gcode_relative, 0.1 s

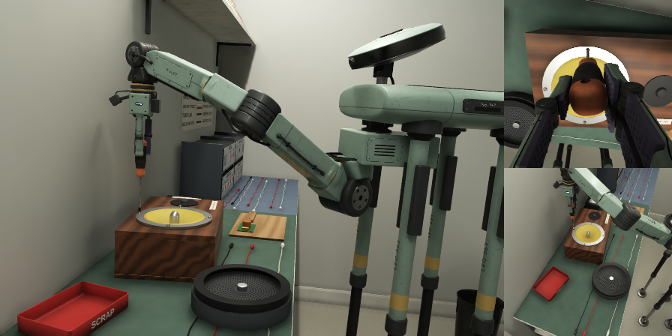R 788 -61 318, 0 0 -100, -5 -100 0, 31. Base. Camera 615 1117 462, -11 -98 -15, -99 10 7

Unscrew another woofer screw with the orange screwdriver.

G91 G1 X-0.7 Y0.0 Z0.1 A-0.1 B-0.1 C12.2 S0.0
